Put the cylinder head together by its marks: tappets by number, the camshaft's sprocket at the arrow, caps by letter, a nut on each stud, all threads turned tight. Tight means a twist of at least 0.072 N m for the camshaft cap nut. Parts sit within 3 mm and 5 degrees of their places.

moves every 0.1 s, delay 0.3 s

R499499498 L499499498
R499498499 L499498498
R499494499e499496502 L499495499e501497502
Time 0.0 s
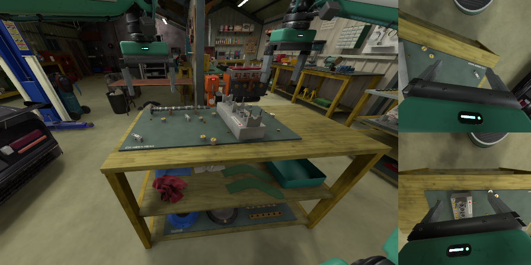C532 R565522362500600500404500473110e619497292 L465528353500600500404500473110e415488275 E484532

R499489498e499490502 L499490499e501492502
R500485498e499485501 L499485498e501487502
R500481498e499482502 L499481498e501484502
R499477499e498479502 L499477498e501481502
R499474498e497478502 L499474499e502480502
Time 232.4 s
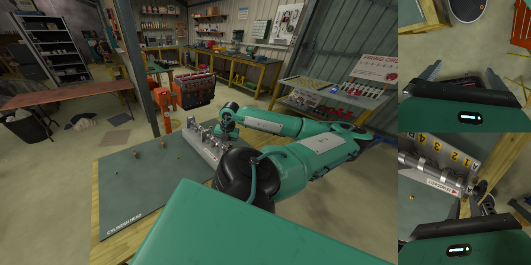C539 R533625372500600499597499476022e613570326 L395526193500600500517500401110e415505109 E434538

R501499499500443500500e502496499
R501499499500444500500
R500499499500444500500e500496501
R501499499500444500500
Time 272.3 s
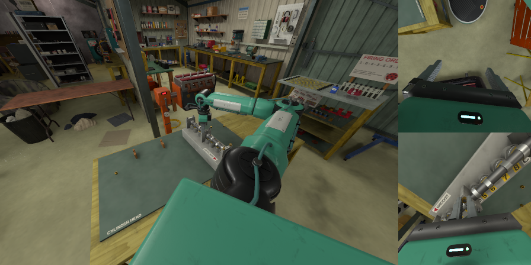C539 R507626410500600499516501599011e586567362 L395527193500600500517500401110e416505109 E434538

R500499499500553500500
R500499499500553500500e500502500
R500499499501553500500
R500499500501553500500
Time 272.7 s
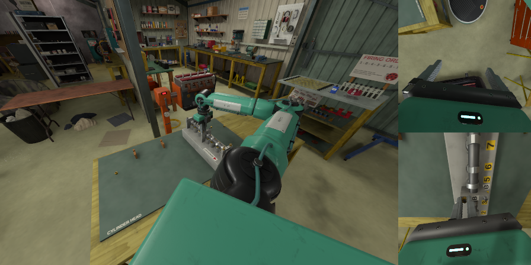C539 R507626410500600499580500560011e586568362 L395527193500600500517500401110e416505109 E434538

R500499500500553500500e500501500
R500499500500553500500
R500499499500553500500e500502500
R500499499500552500500
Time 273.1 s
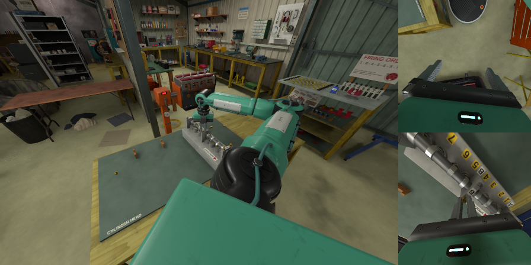C539 R507626410500600499599500488011e586567362 L395526193500600500517500401110e416505109 E434538

R500499499500551500500e500501500
R500499499500547500500
R500499499500540500500e500502500
R501499499500530500500
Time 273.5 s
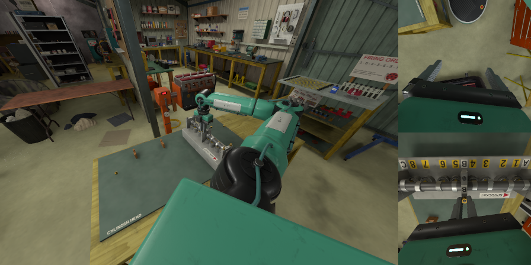C539 R507626410500600499563500423011e586568362 L395526193500600500517500401110e416505109 E434538

R501499499500522500500
R501499499500515500500
R500499499500510500500
R500499499500505500500
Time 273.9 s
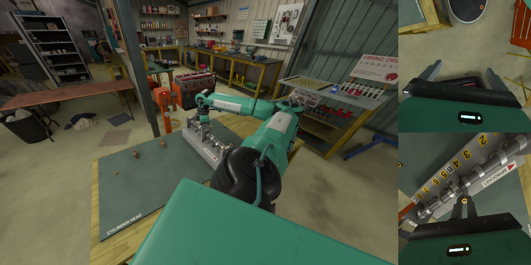C539 R507626410500600500515500401011e586569362 L395527193500600500517500401110e416505109 E434538

hold
hold
hold
R501499499500501500510
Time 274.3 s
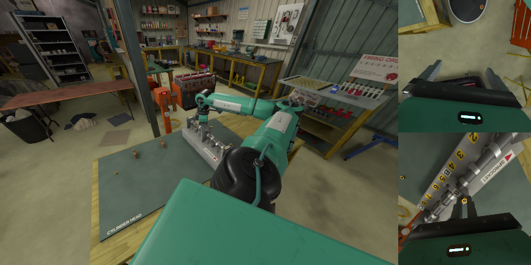C539 R507626410500600499496499400012e586568362 L395526193500600500517500401110e416505109 E434538

hold
R501498499
R500493498
R499487498
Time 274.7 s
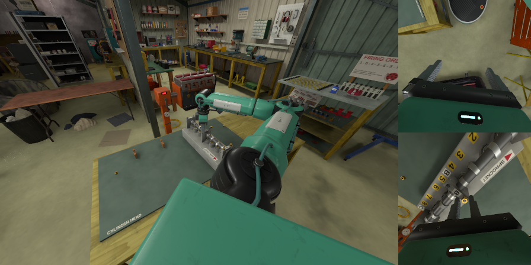C539 R507626410500600499495499400022e586568362 L395526193500600500517500401110e416505109 E434538

R491483495500497500500
R481482491500493500505e489500509
R471485487500487500500e482498514
R464489485501483500500e477495517
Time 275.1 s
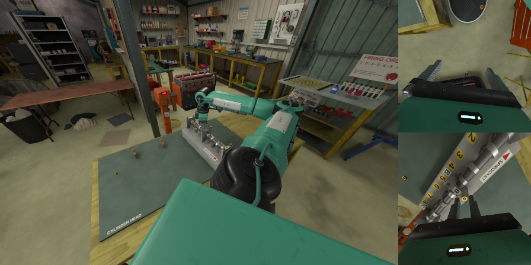C539 R506623410500600499495499400022e586568362 L395526193500600500517500401110e416505109 E434538

R460494484501481500500
R457496482500481500500
R455498481500481500500
R455499482500481501500
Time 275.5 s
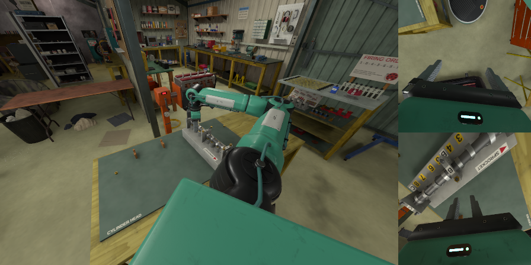C539 R493618405500600500515500401027e580567367 L395526193500600500517500401110e416505109 E434538

R455501481500481501500
R453502480500481500500
R452503480500481500500
R451504481500481500500
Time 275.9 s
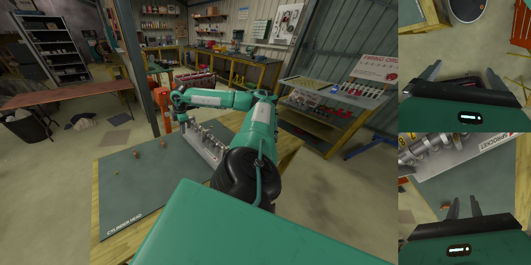C539 R475617398500600500542500409027e567563375 L395527193500600500517500401110e416505109 E434538

R452505481500481501500e452490512
R452506480500480501500e450490510
R453507481500481501500e450490507
R452508480500481501500e448493505
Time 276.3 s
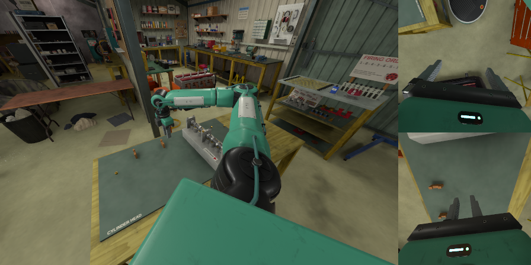C539 R454620390501600500565499424027e549559382 L395527193500600500517500401110e416505109 E434538

R452509481501481501500
R453511480501481500500
R454512481500481500500
R454512481500481500500
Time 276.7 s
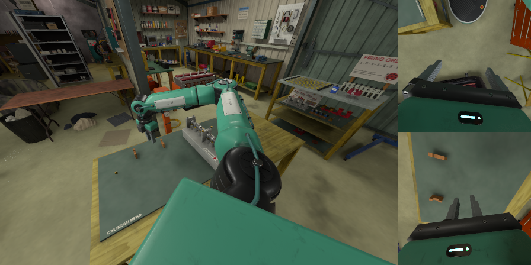C539 R434623382500600499584500445027e529555385 L395526193500600500517500401110e416505109 E434538

R456514482500481501500
R457516482500481501500
R458518483500481501500
R459520484501481501500
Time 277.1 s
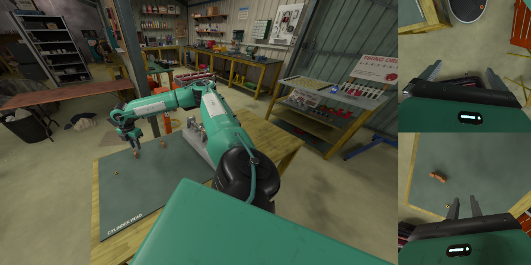C539 R414629375501600500596499470027e508555384 L395527193500600500517500401110e417505109 E434538

R463522485501482501500e457509484
R465524486500482500500
R469529487500482500500
R474532489500483501500
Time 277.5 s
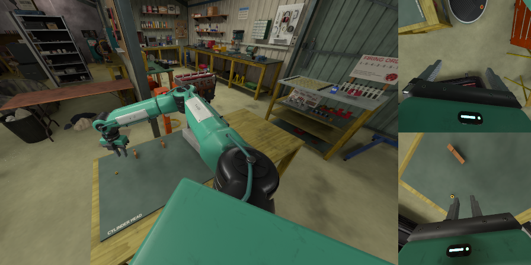C539 R397637368500600500600500498027e489559380 L396527193500600500517500401110e417505109 E434538

R483532493500488501500
R491529497500494501500
R498520499
R501511500
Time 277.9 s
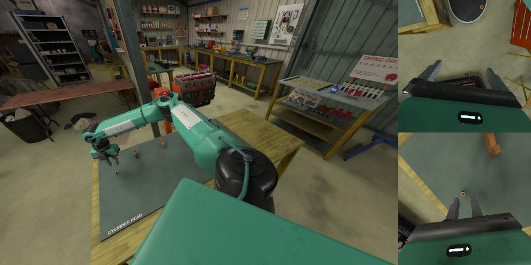C539 R384650363500600500597500523027e474565373 L396527193500600500517500401110e417505109 E434538

R501505500
R501503499
hold
hold
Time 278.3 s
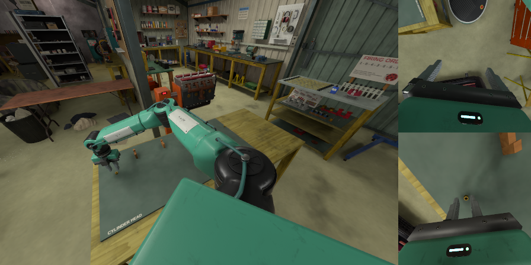C539 R383658363500600500597500525027e470570370 L396527193500600500517500401110e417505109 E434538

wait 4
R501499500
R501499501
hold
hold
hold
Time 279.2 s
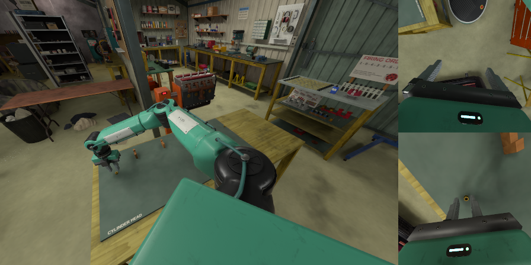C539 R383658363500600500597500525027e470570370 L396527193500600500517500401110e417505109 E434538

R502502498501499500500
R503506497
R504510496500499500500
R504511497500499500500
R503509498500499500500
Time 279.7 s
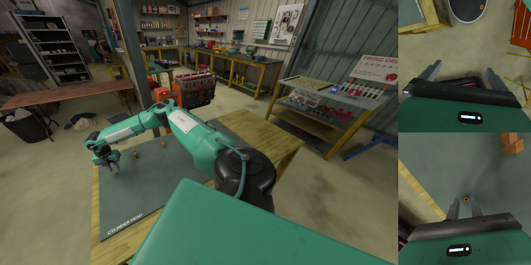C539 R383659363500600500597500526027e470571370 L396527193500600500517500401110e417505109 E434538

R502506499
R501503499
hold
R501499500
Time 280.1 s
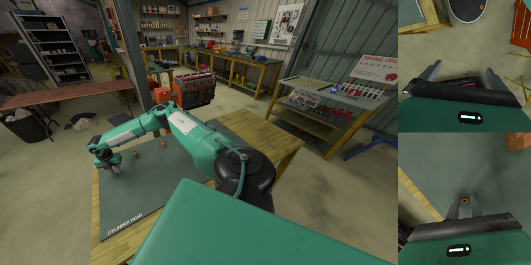C539 R384663362500600501596500527027e470573370 L396527193500600500517500401110e417505109 E434538

R501499500500500500473
hold
hold
hold
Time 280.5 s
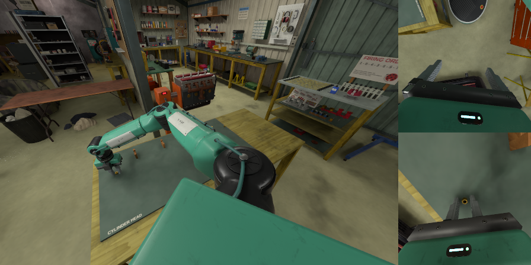C539 R384664361500600500596500527027e470573370 L396527193500600500517500401110e417505109 E434538

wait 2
R502492500
R502484501500499500500
R505472503500497500500
R510463506500494500500
